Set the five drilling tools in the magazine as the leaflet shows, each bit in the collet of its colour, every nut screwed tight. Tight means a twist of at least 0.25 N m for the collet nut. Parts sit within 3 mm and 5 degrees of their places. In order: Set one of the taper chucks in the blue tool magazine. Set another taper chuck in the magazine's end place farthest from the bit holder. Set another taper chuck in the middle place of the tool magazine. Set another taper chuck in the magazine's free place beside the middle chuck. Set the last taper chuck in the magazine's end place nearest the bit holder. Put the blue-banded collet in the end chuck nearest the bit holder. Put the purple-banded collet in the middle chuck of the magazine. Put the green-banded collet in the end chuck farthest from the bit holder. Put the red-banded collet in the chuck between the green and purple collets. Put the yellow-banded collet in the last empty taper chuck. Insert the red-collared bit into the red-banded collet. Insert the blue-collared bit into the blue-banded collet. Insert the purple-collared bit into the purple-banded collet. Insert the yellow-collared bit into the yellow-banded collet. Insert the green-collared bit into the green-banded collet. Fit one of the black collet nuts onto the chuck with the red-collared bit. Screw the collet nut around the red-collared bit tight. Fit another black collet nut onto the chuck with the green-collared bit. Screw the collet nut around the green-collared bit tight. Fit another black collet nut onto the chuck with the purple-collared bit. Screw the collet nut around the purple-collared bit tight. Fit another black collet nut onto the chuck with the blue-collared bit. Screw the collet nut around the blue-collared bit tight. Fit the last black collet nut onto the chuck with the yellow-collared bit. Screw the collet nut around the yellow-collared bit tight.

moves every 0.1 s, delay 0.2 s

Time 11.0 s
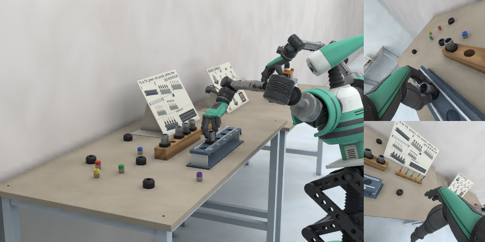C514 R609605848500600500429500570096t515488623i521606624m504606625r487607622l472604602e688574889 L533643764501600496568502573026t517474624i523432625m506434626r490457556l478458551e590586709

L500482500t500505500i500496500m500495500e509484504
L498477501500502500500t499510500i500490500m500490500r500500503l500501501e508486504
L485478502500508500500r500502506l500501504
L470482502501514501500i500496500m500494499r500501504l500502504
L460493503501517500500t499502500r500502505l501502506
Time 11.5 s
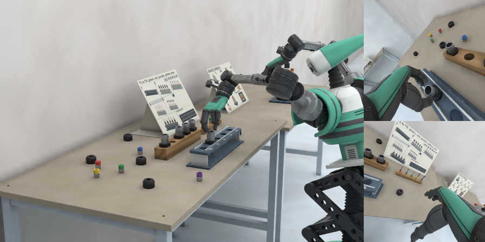C514 R609605848500600500429500570096t515488623i521606624m504606625r487607622l472604602e688574889 L533635764501600496571502571042t516481624i523424625m506426626r490457558l478458551e592581710

L456502504501518500500t499500500r500501504e485516501
L455507504501518501500r500502503l501501504e483519502
L455507504501518501500r500500502
L454507504501518501500r500500502
L454507504501519501500
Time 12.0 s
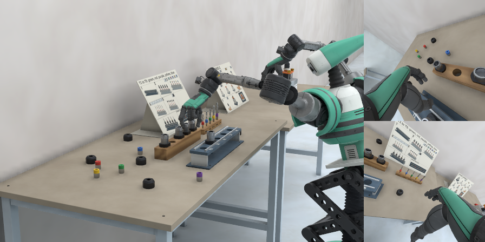C514 R609605848500600500429500570096t515488623i521606624m504606625r487607622l472604602e688574889 L511634766501600498589500546048t515484624i523422625m506422625r490460565l479461559e587586711

L457508504501519501500
L462509504501518501500
L473511503501518501500
L484511501501517501500
L493507500501510501500
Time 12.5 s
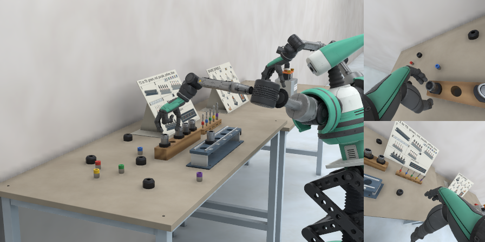C514 R609605848500600500429500570096t515488623i521606624m504606625r487607622l472604602e688574889 L488638769501600499599499513048t515484624i523422625m506422625r490460566l479461559e579591717

L498503500501504501500
hold
hold
hold
hold
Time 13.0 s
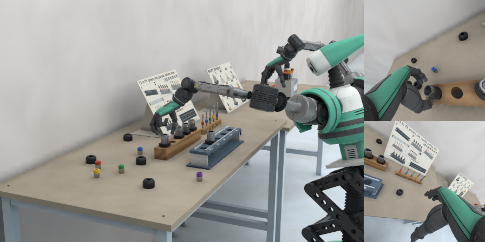C514 R609605848500600500429500570096t515488623i521606624m504606625r487607622l472604602e688574889 L486641769500600500600500500048t515484624i523422625m506422625r490460566l479461559e578595717

hold
L500500501
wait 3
L500507498t500495500i500505500m500505500
L500515498
L500516499i500505500
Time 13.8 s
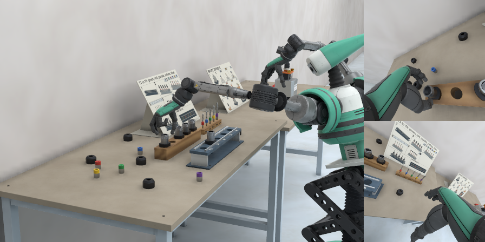C514 R609605848500600500429500570096t515488623i521606624m504606625r487607622l472604602e688574889 L485641769500600500600500500048t515484624i523422625m506422625r490460566l479461559e577595717

L500511499t500496500i500505500m500504500
L501505499i500505500m500504500
L501501500t500496500i500505500m500504500
Lt500496500i500505500m500504500
Lt500496500i500505500m500504500
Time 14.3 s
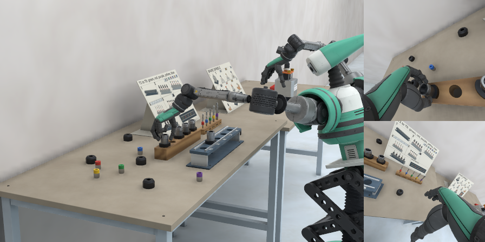C514 R609605848500600500429500570096t515488623i521606624m504606625r487607622l472604602e688574889 L485647769500600500600500500034t515478624i523430625m506429625r490460566l479461559e577598716

Lt500496500i500500499m500504500
Lt500501500i500500499m500504500
Lt500499500i500502500m501500500
Lt501488497i499509499m500504498r500500498l500500499
L500499500t502476493i498514497m499509496r500500497l500500497
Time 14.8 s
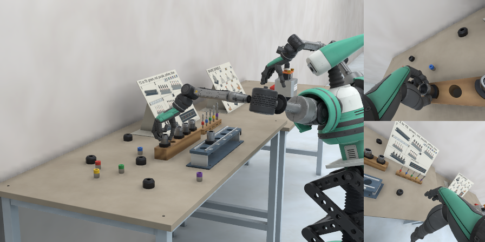C514 R609605848500600500429500570096t515488623i521606624m504606625r487607622l472604602e688574889 L485647769500600500600500500027t515475625i524432625m506434625r490460566l479461559e577598716

L500492500t503470489i498517494m499514494l501500497
L500481500m499513495r500500497
L500467500t503471489i498517494r500500497l501499498
L504458499l500500498
L516460492500499500500r500500497l500500498
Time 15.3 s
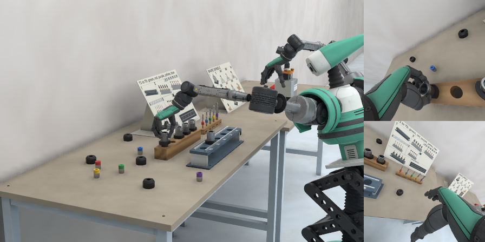C514 R609605848500600500429500570096t515488623i521606624m504606625r487607622l472604602e688574889 L485643769500600500600500500024t515473624i524434625m506435625r490460562l479461556e577597716

L528468484l500500498e515508478
L533482481t504471490r500500497l500499498e518512474
L531491482e521506476
L530495484500500499500e525495479
L536496481r499499498l500499499e535484478
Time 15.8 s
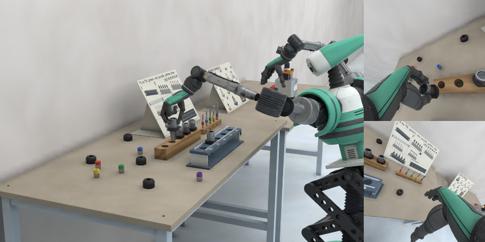C514 R609605848500600500429500570096t515488623i521606624m504606625r487607622l472604602e688574889 L495628764499600500600501501023t515473624i524434626m505435625r490460559l479460553e583597709

L543495477500499499500
L546495474
L544497475r500498499l500499499
L534502482
L522506489
